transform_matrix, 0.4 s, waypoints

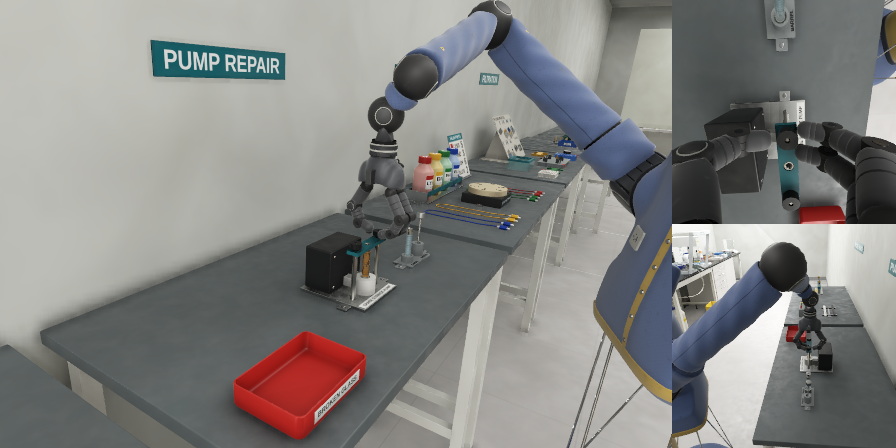R 701 -17 950, 0 1 -100, -87 49 0, 27, tips 0 -25 158, 15 24 160, -15 24 160. Camera 622 958 1289, 17 -94 -31, -98 -19 4
matrix: -0.490 -0.872 0.000 0.701 -0.872 0.490 0.009 -0.017 -0.008 0.004 -1.000 0.950; gripper: 0.027; thumb: 0.000 -0.025 0.158; index: 0.015 0.024 0.160; middle: -0.015 0.024 0.160

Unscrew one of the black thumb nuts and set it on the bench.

matrix: -0.967 -0.253 -0.004 0.698 -0.253 0.967 0.008 -0.018 0.002 0.009 -1.000 0.950; thumb: 0.000 -0.026 0.158
